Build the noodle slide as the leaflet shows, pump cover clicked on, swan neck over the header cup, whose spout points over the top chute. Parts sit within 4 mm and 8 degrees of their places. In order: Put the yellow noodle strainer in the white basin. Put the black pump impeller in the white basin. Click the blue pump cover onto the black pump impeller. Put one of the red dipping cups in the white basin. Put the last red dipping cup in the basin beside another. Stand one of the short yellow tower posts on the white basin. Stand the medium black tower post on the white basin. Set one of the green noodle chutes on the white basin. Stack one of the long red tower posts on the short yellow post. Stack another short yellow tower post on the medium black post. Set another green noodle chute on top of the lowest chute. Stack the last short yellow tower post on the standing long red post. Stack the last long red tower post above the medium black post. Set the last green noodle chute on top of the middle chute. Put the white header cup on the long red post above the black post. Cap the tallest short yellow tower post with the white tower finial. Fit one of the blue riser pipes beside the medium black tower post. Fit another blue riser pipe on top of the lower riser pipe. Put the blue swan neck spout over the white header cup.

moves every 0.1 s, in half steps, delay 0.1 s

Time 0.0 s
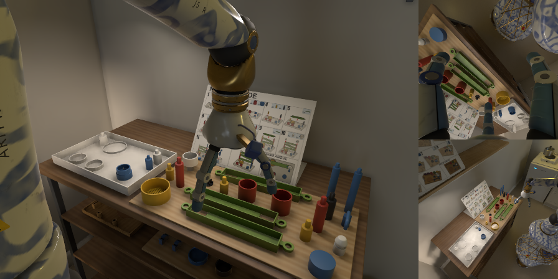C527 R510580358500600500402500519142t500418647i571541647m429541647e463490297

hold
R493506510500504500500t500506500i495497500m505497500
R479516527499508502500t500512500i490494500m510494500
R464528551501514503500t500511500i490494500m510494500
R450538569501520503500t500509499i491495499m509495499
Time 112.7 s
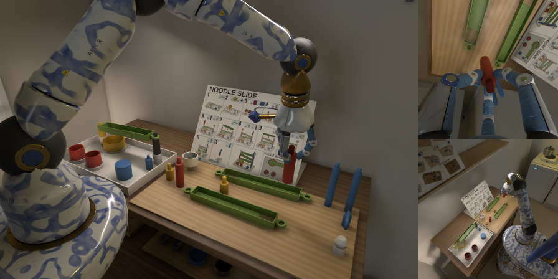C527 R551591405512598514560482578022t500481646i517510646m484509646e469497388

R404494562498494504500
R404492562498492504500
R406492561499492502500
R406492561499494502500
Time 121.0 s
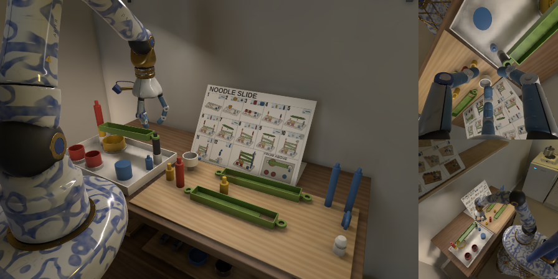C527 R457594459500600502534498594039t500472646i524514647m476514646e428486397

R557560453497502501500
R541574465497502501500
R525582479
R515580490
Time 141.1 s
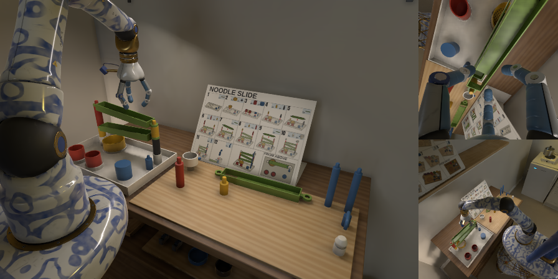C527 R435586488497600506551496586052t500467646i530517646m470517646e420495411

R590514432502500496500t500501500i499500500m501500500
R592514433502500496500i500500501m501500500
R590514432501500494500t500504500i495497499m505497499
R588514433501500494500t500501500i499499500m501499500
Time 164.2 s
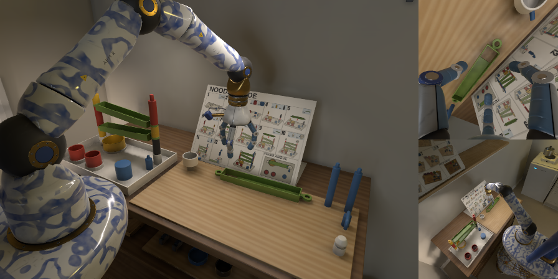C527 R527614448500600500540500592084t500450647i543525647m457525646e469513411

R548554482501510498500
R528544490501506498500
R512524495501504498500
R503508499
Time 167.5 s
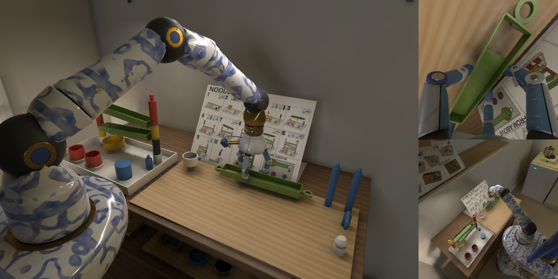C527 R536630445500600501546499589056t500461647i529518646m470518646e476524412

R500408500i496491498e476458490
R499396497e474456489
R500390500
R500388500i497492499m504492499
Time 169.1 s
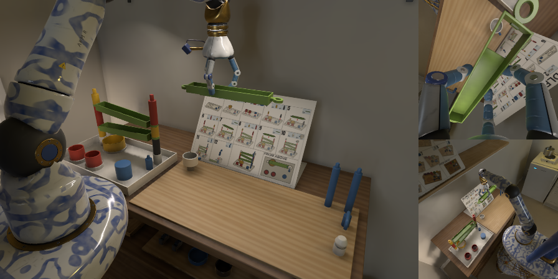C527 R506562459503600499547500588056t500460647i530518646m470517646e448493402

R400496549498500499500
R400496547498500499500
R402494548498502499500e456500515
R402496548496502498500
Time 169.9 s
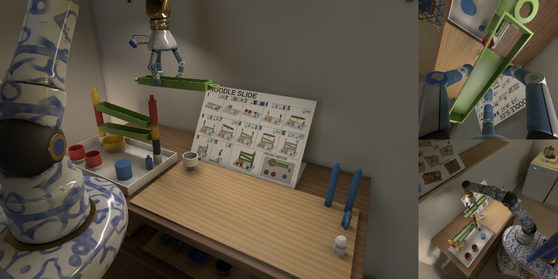C527 R463560480506600496549501587056t500460647i530518646m470517646e430492407

R400496547498502499500
R402496548498502499500
R402496548498500499500
R400498547498500499500
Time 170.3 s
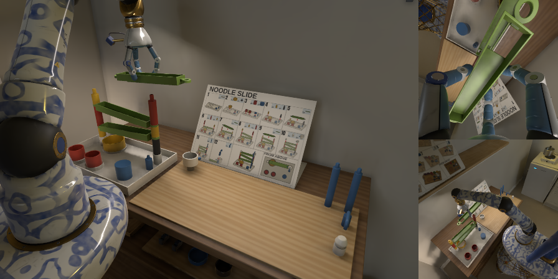C527 R439559492508600494550501587056t500460647i530518646m470517646e421498415

R403502546499502497500
R409510544499502497500
R418526540498500499500
R430542533
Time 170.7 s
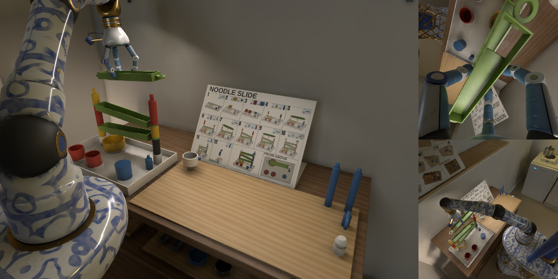C527 R421561500509599493551501586056t500460647i530518646m470517646e415506423

R457548520500500500500
R482544509
R495526502
hold
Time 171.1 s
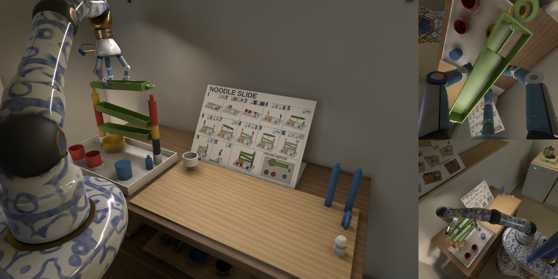C527 R413571504510599492551502586056t500460647i530518646m470517646e411514428

hold
hold
hold
hold
R502506501503500499500
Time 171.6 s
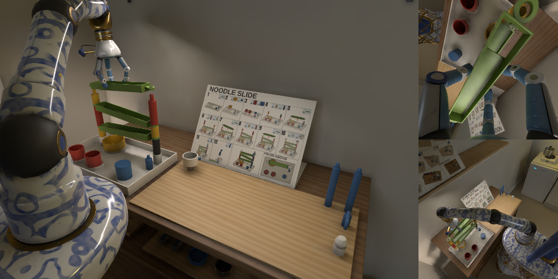C527 R413571504509599493551501586056t500460647i530518646m470517646e411514428

R502512501507500499500
R501512498
R501510498
R500512500
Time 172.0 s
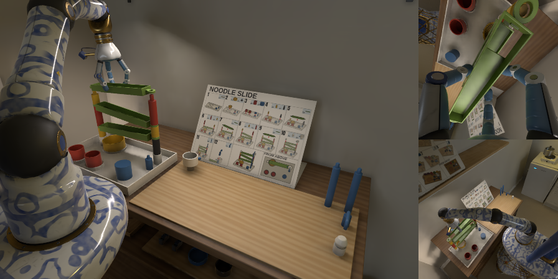C527 R413573504510599496551498586056t500460647i530518646m470517646e410511426

R500512500
R501508498
R500508500
R500506500
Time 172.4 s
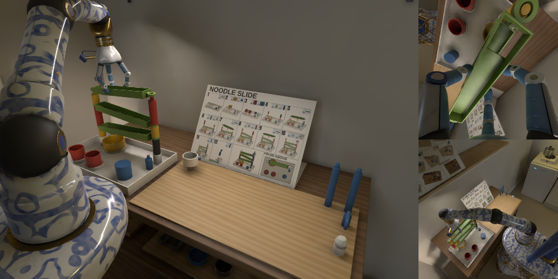C527 R413576505510599496551498586056t500460647i530518646m470517646e410511426

hold
hold
hold
R501506498
R501512498
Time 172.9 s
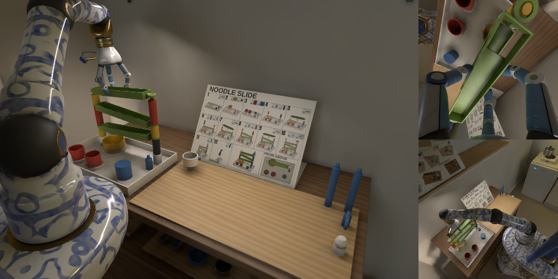C527 R413576505510599496551499586056t500460647i530518646m470517646e410511426

R501516498
R501516498t500509498i497495499m503495498
Rt500503500i499498500m501498500
Rt500499500i501500500m499500500
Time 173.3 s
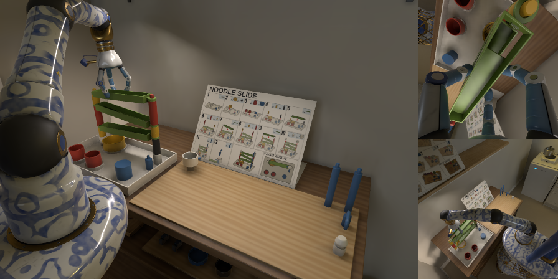C527 R413580504510599496551499586056t500460647i530518646m470518646e410511426

Rt500499500i502500500m499500500
Rt500499500i502501500m498501500
R500500500t500498500i503501500m497501500
Rt500495500i507503500m492504500
Rt500489500i512506500m488506500
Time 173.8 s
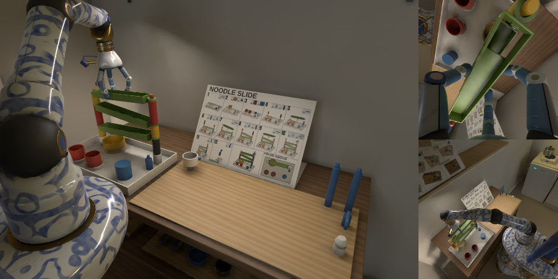C527 R413580504510599496551499586063t500457647i532519646m468519646e410511426

Rt500493500
Rt500497500
R500494500
R500478500
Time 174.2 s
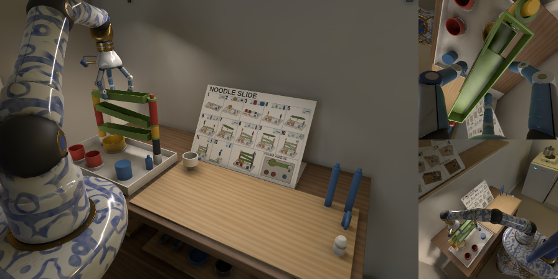C527 R413579504510599496551499586084t500449647i543525646m457525646e410511426

R503460499
R506446497500504500500
R518444491500510500500t500503499i497498500m503498500
R548454473501522503500t500505499i496497500m504497500
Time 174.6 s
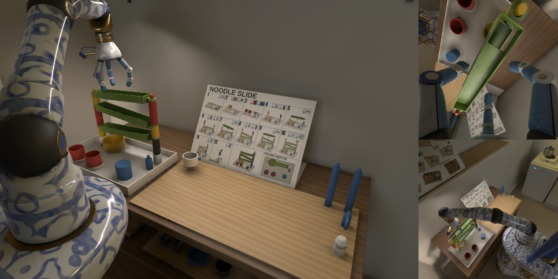C527 R414571504510599496553498585084t500449647i543525646m457525646e410510425

R577466457501536503500t500505500i496497500m504497500
R592478449501544503500t500505500i496498500m504498500
R594486450501544503500t500501500i499500500m501500500e525458461
R595490449501544503500t500504500i494497500m506497500
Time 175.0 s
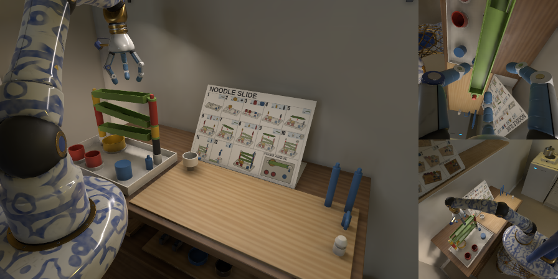C527 R431564495506600495573499568073t500456646i539522646m462522646e416502418

R595492449502546501500t500502500i498499500m502499500
R597492450504546502500t500503500i496498500m504498500
R597492450504546502500t500501500i501500500m499500500
R596492447502544501500
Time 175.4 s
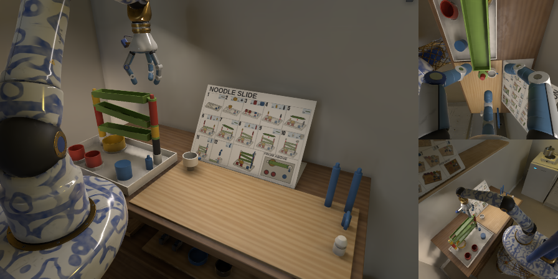C527 R454563483502600497594499535066t500459646i535520646m465520647e424493409

R595494449502544501500t500499500i501500500
R592500449503544499500
R589512452503542499500
R576534459503536499500
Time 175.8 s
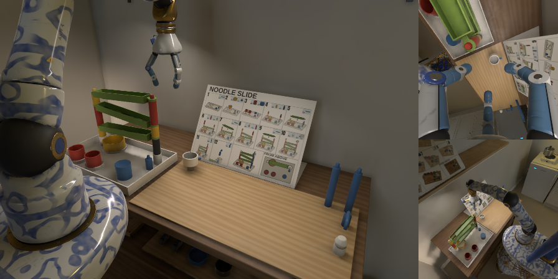C527 R471562473501600498600499507068t500458646i536521646m464521647e428491405

R563554466503530499500
R544568476503522499500
R526576485500514500500
R514578491500506500500
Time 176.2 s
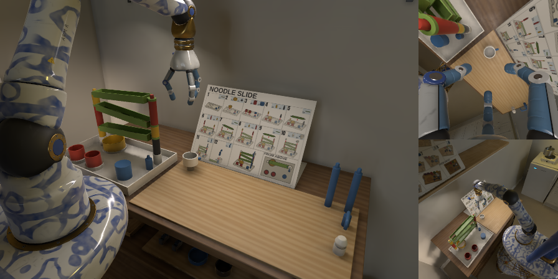C527 R484577466500600500599500486068t500458646i536521646m464521647e433492406

R506578497
R501578498501500498500
R500578500e501524528
R500578500e502526530
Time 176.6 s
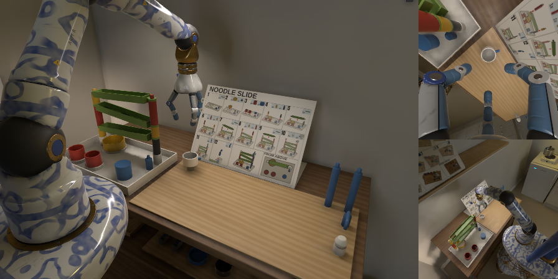C527 R485592465500600500599500485068t500458646i536521646m463521647e435495410

R500578500
R500578500
R498576499
R500562500
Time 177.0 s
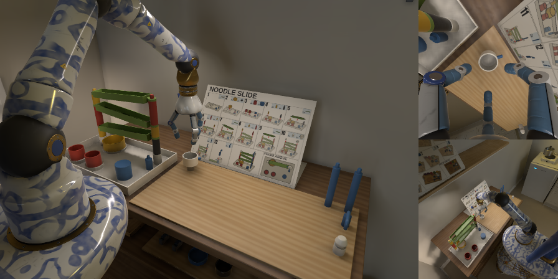C527 R485609466500600499599500485068t500458646i536521646m463521647e436501417

R501546498
R501524498
hold
hold
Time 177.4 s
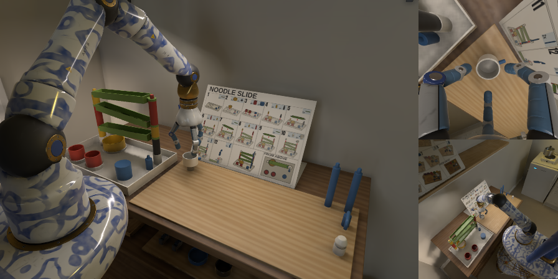C527 R485618465500600500599500485068t500458646i536521646m463521647e438506420

R500502500
R499520502500502500500
R499538502
R500540500500502500500
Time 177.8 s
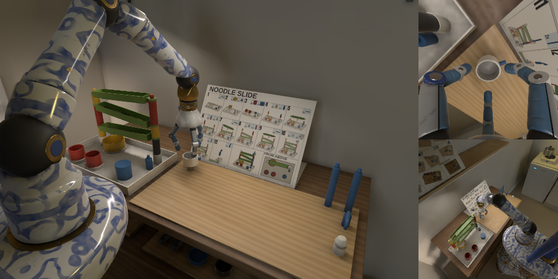C527 R485621466500600500599500484068t500458646i536521646m463521647e438506421

R500532500
R501518498
hold
R500500500
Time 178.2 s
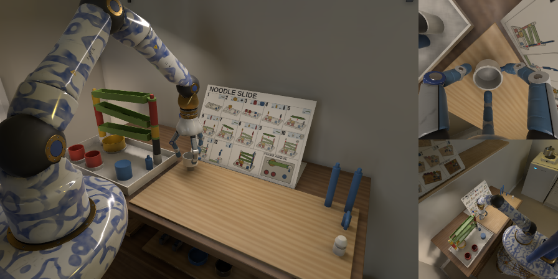C527 R485626466500600500599500484068t500458646i536521646m463521647e440510424

Rt500502500i498499500m503499500
Rt500508500i493496500m507496500
Rt500512500i490494500m510494500
Rt500505500i496498500m503498500
Rt500504499i494497498m507497498
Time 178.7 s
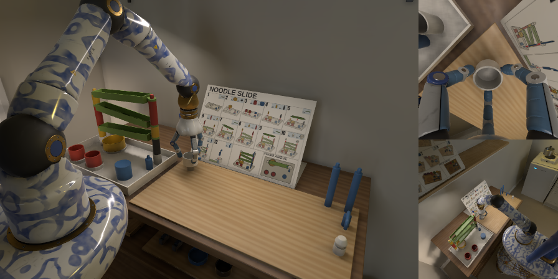C527 R485627466500600500599500484054t500465646i531517646m469517647e440510424

Rt500510497i487493495m514492495
Rt500516494i480488491m521488491
hold
Rt500515495i481489493
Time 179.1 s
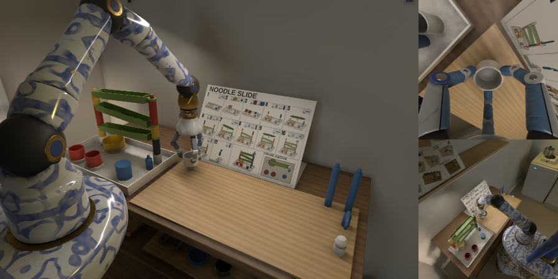C527 R485627466500600500599500484050t500467646i529516645m471516646e440510424

Ri481490493
Rm519488492
hold
hold
R500480500
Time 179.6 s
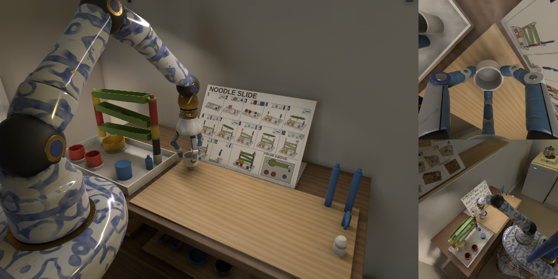C527 R485627466500600500599500484050t500467646i528516645m472517646e440510424

R500458500
R498440499500498500500
R496428500500492500500
R488412505500474500500
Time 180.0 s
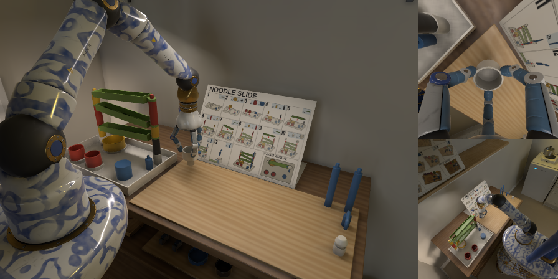C527 R485617466500600500599500485050t500467646i528516645m471516646e437504419

R480402508500458500500
R473402508499446502500
R468408508499438502500
R468416510500432500500
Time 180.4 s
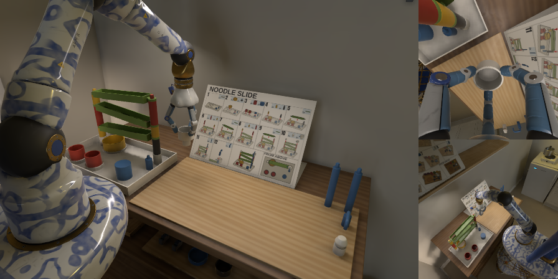C527 R480597467500600500598500518050t500467646i528516645m471516646e434495409

R468422510498432499500
R468426510497434501500
R468428510499434502500
R468428510499434502500
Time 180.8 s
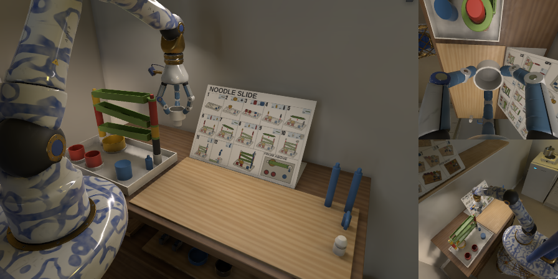C527 R473580469500600500578500563050t500467646i528516645m471516646e433490403

R468426510500434500500
R468428510500436500500
R468430510499436502500
R468434510499434502500
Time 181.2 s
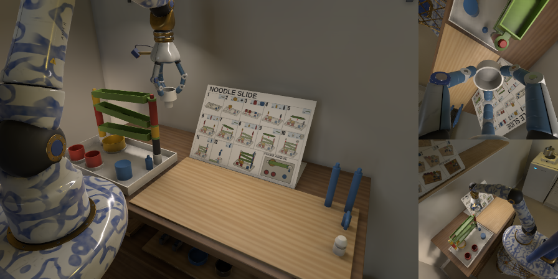C527 R466564471500600500538500592050t500467646i528516645m471516646e432487398

R467442512500434500500m519487492
R469456511500436500500
R472474510498442499500
R481504506500460500500
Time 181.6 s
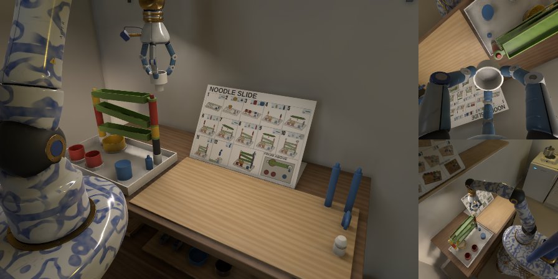C527 R459553474501600500491500600050t500467646i528516645m471516646e431486397

R489528503499478502500
R496524500
R500508500500498500500
hold
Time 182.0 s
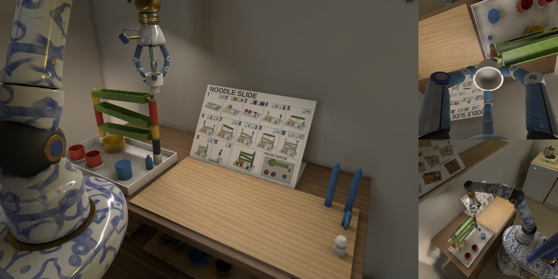C527 R457556474500600499476501597050t500467646i528516645m471516646e431487398

hold
R492502507
R482502513
R481502515498500499500
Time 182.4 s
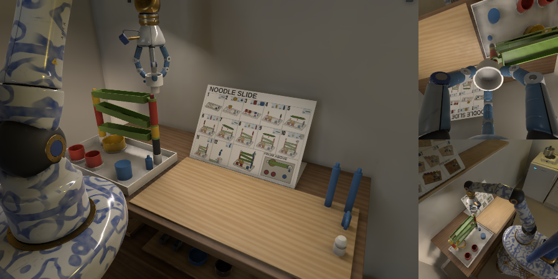C527 R456557475500600500476500597050t500467646i528516645m471516646e431487398

R485502510
R492504507i482489493
R496508503
R500510500
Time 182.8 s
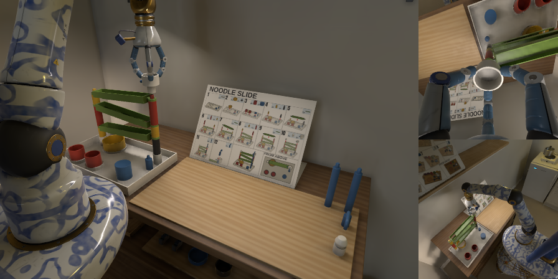C527 R453557477501600499476501597050t500467646i528516645m471516646e430488400

R500510500
R500514500
R500518500
hold
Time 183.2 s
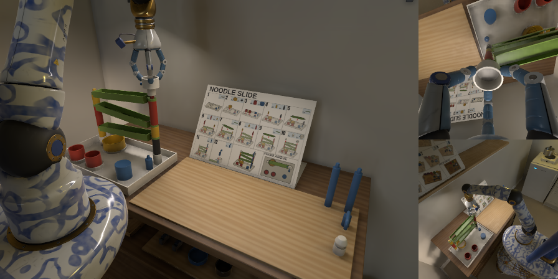C527 R453560477501600499476501597050t500467646i528516645m471516646e430488400

hold
hold
R500506500
R500512500t500512497i487491496m515490495
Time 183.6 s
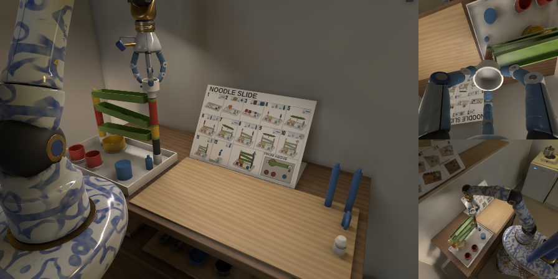C527 R453562477501600499476501597050t500467646i528516645m471516646e430488400

Rt500504499i495497499m505497499
Rt500499500i500501500m499500500
Rt500499500i501501500m499501500
Rt500499500i501501500m499501500
Rt500498500i502501500m498501500
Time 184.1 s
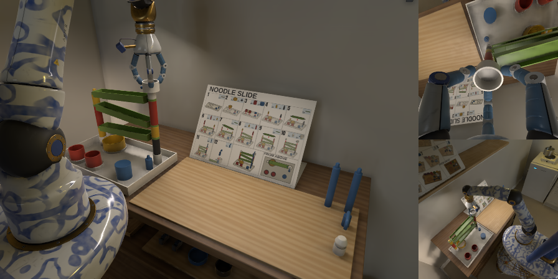C527 R453563477501600499476501597053t500465646i530517646m470517646e430488401

Rt500494500i505503500m495503500
Rt500494500i505503500m495503500
R500498500
hold
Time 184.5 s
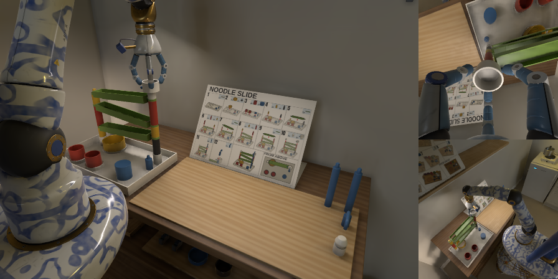C527 R453563477501600499476501597063t500460646i534519646m466519646e431488401

hold
hold
Ri501501501
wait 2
R501480498
R504458497
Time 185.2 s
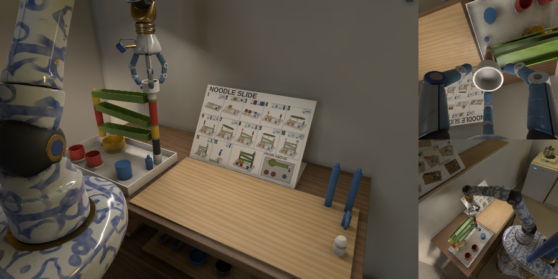C527 R453561477501600499476501597067t500459646i537521647m464520646e430488400

R512442490500502500500
R525438479500506500500t500502501i497498500m502499501
R551462459502510501500t500508501i493496500m507496501
R572498441504514502500t500512500i489494500m510494500
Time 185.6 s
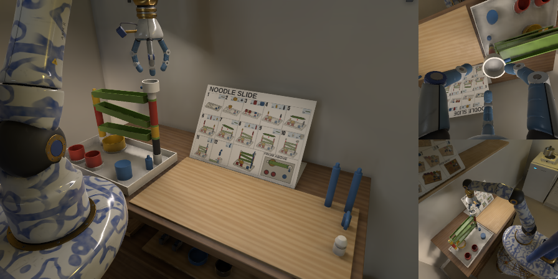C527 R459551473501600500480500598062t500461647i534520647m466519647e432486396

R580524434504516500500t500502499i497498499m503499499
R579536436503518499500t500508498i490494497m510495497
R577540437503518499500t500504500i496498500m504498500
R577542437503516499500t500504499i495497499m505497499e508494481
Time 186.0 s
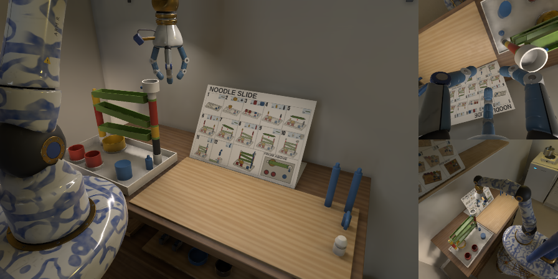C527 R476558459500600503493497600041t500471646i524514645m476514645e435483388

R577542437503516499500t500509497i489493496m511493496
R577544437503516499500t500501500i499499500m501499500
R578544437503516499500t500505499i494496498m506496498
R577542437503516499500t500496502i506504503m494504503
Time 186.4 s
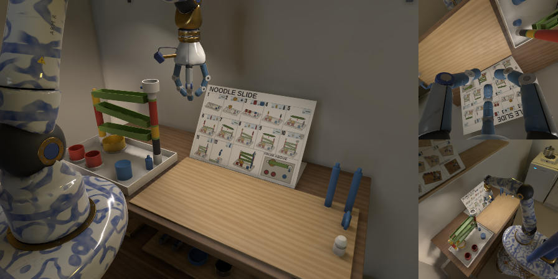C527 R490566447500600505503495600030t500475645i519511644m481511644e437482385

R577542437503516499500
R577542437503518499500
R577544437503518499500
R577544437504516497500
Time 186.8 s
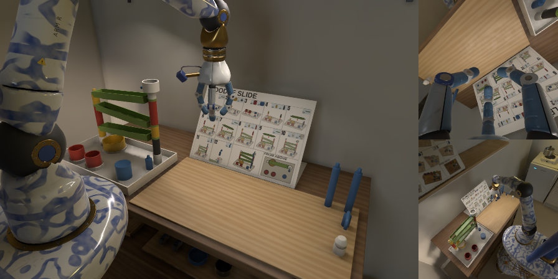C527 R507575433501600507516493599039t500473646i524514646m476514647e443483385

R578542437504516497500
R577542437504516497500
R577544437504516497500
R577542437504516497500
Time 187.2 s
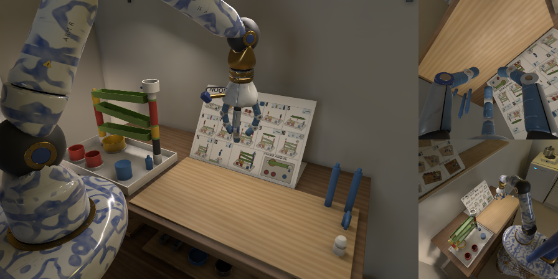C527 R524585419502600509527490596040t500472646i524514647m476514647e452487386

R577542437504518497500
R577544437504518497500
R576544438504516497500
R578542437504516497500
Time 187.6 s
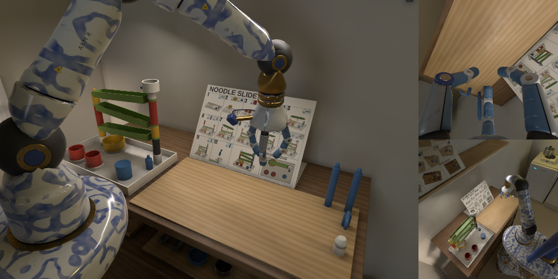C527 R540594405504599512539488591040t500472646i524514647m476514647e465493386

R578542437504516497500
R577544437504516497500e560548489
R576544438503516495500
R578544439503518495500
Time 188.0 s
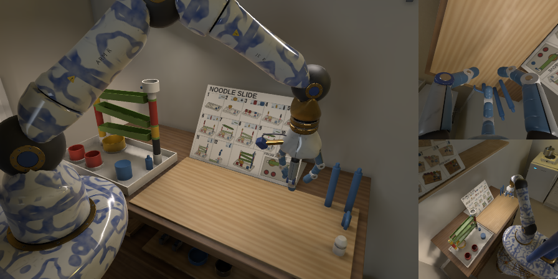C527 R557604392507599513549485586040t500472646i524514647m476514647e479503383

R576542438504518497500
R573544439504516497500
R569546446503514495500
R562548451503512495500
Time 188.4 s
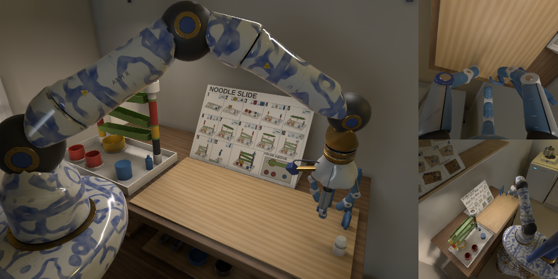C527 R573614378510599514559483579040t500472646i524514647m476514647e492516377

R546544465502510496500
R526538480501506498500
R510522494
hold
